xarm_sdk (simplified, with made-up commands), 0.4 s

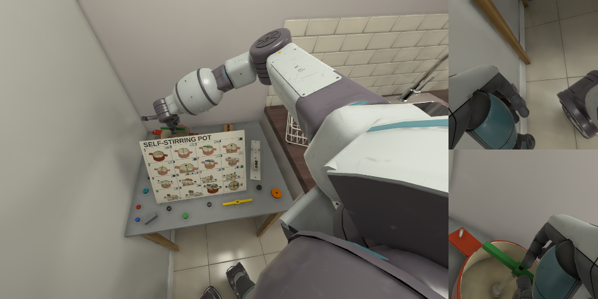R 793 -202 915, 4 0 -100, 85 -52 3, 6, tips 25 38 133, 27 73 136, 9 56 79. L 78 221 561, -45 -1 -89, -89 0 45, 30, tips 21 -33 153, 30 -83 154, 6 -83 155. Base. Head -36 51. Camera 103 -45 1533, 51 -37 -78, -59 -81 0
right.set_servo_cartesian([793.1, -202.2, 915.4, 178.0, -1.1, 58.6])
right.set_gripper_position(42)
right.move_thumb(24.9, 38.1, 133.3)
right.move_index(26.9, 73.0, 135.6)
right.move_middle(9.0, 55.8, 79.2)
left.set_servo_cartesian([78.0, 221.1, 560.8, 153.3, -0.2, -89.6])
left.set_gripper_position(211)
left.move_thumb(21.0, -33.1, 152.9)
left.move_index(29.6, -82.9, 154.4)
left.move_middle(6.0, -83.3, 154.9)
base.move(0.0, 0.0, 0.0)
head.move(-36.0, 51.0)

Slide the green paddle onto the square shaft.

right.set_servo_cartesian([792.4, -202.3, 903.1, 177.9, -1.0, 47.2])
right.set_gripper_position(0)
right.move_thumb(25.9, 44.1, 131.3)
right.move_index(27.9, 67.5, 132.7)
right.move_middle(8.9, 55.8, 78.8)
left.set_servo_cartesian([78.3, 221.4, 560.7, 153.3, -0.3, -89.6])
left.set_gripper_position(213)
left.move_thumb(21.0, -32.9, 153.0)
left.move_index(29.6, -83.6, 154.6)
left.move_middle(6.0, -83.1, 155.3)
base.move(-0.1, 0.0, 0.0)
